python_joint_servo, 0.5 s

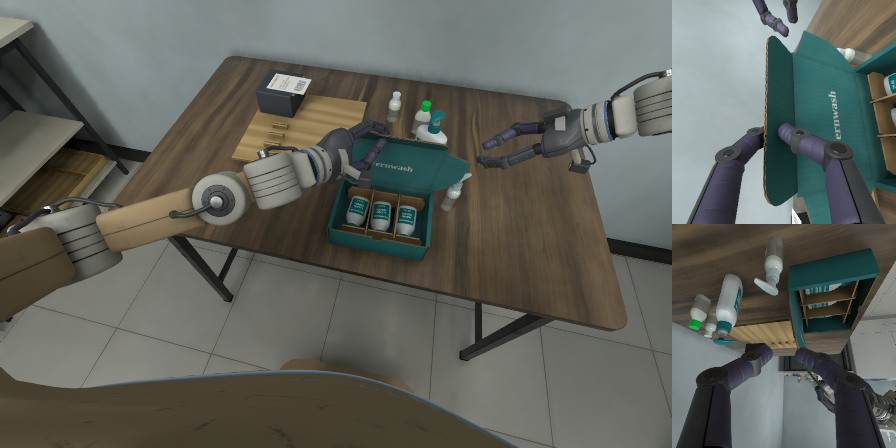R joints 85 33 -92 58 -48 31 -37, 563 -180 216, 23 69 -69, -95 31 0, 24, tips 0 -20 146, 0 20 147. L joints 39 26 -64 102 1 -33 59, 528 19 236, 76 -59 -26, -33 -1 -94, 0, tips 0 2 143, 0 -11 148. Torso joints 537. Base. Head 12 57. Camera 86 13 633, 53 11 -84, 20 -98 0
right.servo_j([1.486, 0.581, -1.614, 1.015, -0.831, 0.538, -0.649])
right.gripper.move(0.024)
right.move_thumb(0.000, -0.020, 0.146)
right.move_index(0.000, 0.020, 0.147)
left.servo_j([0.686, 0.458, -1.109, 1.787, 0.026, -0.569, 1.031])
left.gripper.move(0.000)
left.move_thumb(0.000, 0.002, 0.143)
left.move_index(0.000, -0.011, 0.148)
torso.move(0.537)
base.move(0.000, 0.000, 0.000)
head.move(0.201, 0.999)

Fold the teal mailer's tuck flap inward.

right.servo_j([1.488, 0.580, -1.615, 1.013, -0.831, 0.539, -0.649])
right.move_thumb(0.000, -0.021, 0.146)
left.servo_j([0.530, 0.372, -1.230, 1.523, 0.451, -0.127, 0.638])
left.move_thumb(0.000, -0.013, 0.134)
left.move_index(0.000, 0.022, 0.129)
